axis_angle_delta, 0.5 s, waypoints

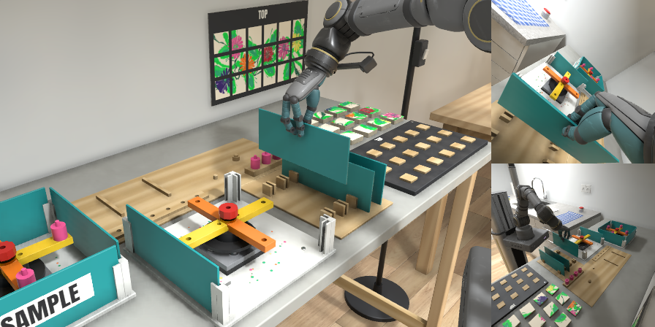R 498 -136 155, 0 0 -100, 52 86 0, 0, tips 12 31 104, 20 41 105, 5 44 105. Base. Camera 236 645 478, 39 -81 -43, -90 -43 0

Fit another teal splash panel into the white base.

position: 9.4 9.4 3.6; rotation: 0.00 -0.03 -1.00 46.8; gripper: 0.0; thumb: 0.3 1.7 -0.6; index: -0.2 -0.6 -0.3; middle: 0.0 -0.6 -0.2
base: 0.0 0.0 0.0
